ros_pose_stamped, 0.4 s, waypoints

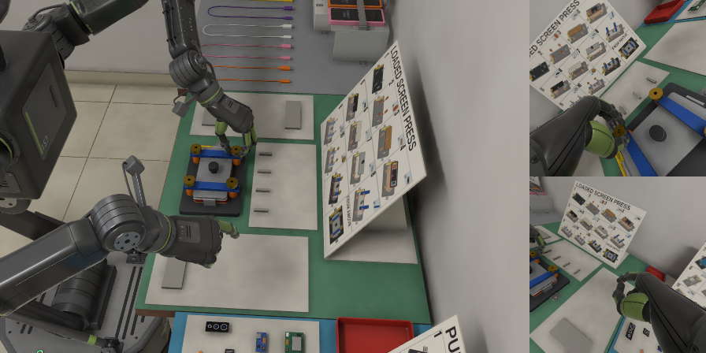R 467 -298 154, -6 32 -95, 98 19 0, 0, tips 32 78 94, 29 110 121, 5 40 64, -10 37 59, -22 37 54. L 494 53 57, 0 0 -100, -98 22 0, 15, tips 19 -31 124, 24 -61 125, 5 -61 125, -10 -42 56, -22 -42 51. Base. Camera 607 -860 934, -3 69 -73, 100 6 1
right_pose: {position: {x: 0.4670, y: -0.2980, z: 0.1535}, orientation: {x: -0.626, y: -0.762, z: -0.106, w: 0.127}}
right_gripper: {position: 0.0000}
right_thumb: {thumb_x: 0.0323, thumb_y: 0.0777, thumb_z: 0.0941}
right_index: {index_x: 0.0287, index_y: 0.1100, index_z: 0.1212}
right_middle: {middle_x: 0.0055, middle_y: 0.0402, middle_z: 0.0641}
right_ring: {ring_x: -0.0100, ring_y: 0.0374, ring_z: 0.0591}
right_little: {little_x: -0.0220, little_y: 0.0374, little_z: 0.0544}
left_pose: {position: {x: 0.4940, y: 0.0528, z: 0.0569}, orientation: {x: -0.626, y: 0.780, z: 0.002, w: 0.002}}
left_gripper: {position: 0.0152}
left_thumb: {thumb_x: 0.0193, thumb_y: -0.0309, thumb_z: 0.1239}
left_index: {index_x: 0.0244, index_y: -0.0610, index_z: 0.1248}
left_middle: {middle_x: 0.0051, middle_y: -0.0611, middle_z: 0.1248}
left_ring: {ring_x: -0.0104, ring_y: -0.0421, ring_z: 0.0561}
left_little: {little_x: -0.0218, little_y: -0.0415, little_z: 0.0509}
base: {forward: 0.0000, left: 0.0000, turn_left: 0.000}

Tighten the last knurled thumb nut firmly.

right_pose: {position: {x: 0.4669, y: -0.2978, z: 0.1536}, orientation: {x: -0.626, y: -0.762, z: -0.106, w: 0.127}}
right_thumb: {thumb_x: 0.0331, thumb_y: 0.0779, thumb_z: 0.0943}
right_index: {index_x: 0.0288, index_y: 0.1092, index_z: 0.1213}
right_middle: {middle_x: 0.0055, middle_y: 0.0402, middle_z: 0.0643}
right_ring: {ring_x: -0.0101, ring_y: 0.0373, ring_z: 0.0590}
right_little: {little_x: -0.0218, little_y: 0.0375, little_z: 0.0543}
left_pose: {position: {x: 0.4943, y: 0.0540, z: 0.0580}, orientation: {x: -0.564, y: 0.826, z: 0.000, w: 0.004}}
left_gripper: {position: 0.0008}
left_thumb: {thumb_x: 0.0122, thumb_y: -0.0569, thumb_z: 0.1128}
left_index: {index_x: 0.0211, index_y: -0.0481, index_z: 0.1199}
left_middle: {middle_x: 0.0054, middle_y: -0.0486, middle_z: 0.1190}
left_ring: {ring_x: -0.0104, ring_y: -0.0429, ring_z: 0.0553}
left_little: {little_x: -0.0214, little_y: -0.0415, little_z: 0.0508}
base: {forward: 0.0001, left: 0.0001, turn_left: 0.000}
